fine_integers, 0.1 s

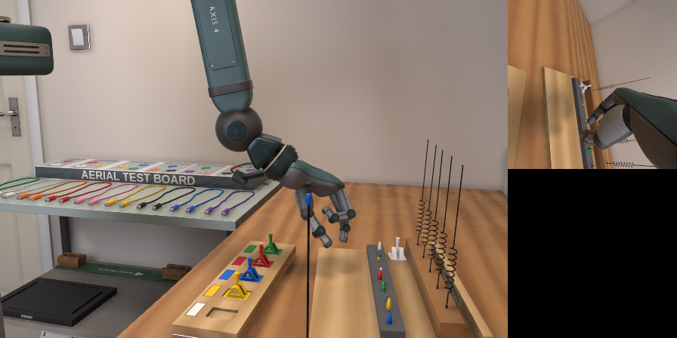R 241 -562 77, -24 -40 -89, 73 -68 11, 6, tips 15 32 124, 16 62 125, 6 44 75. Base. Camera -522 -756 342, 90 40 -19, 40 -92 -1
24100,-56210,7696,25861,10839,-5601,608,1525,3196,12429,1571,6212,12504,634,4397,7455,0,0,0

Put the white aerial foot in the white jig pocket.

28434,-58938,7681,24010,12274,-6705,649,1517,3139,12434,1571,6231,12507,630,4401,7470,-2,0,-1
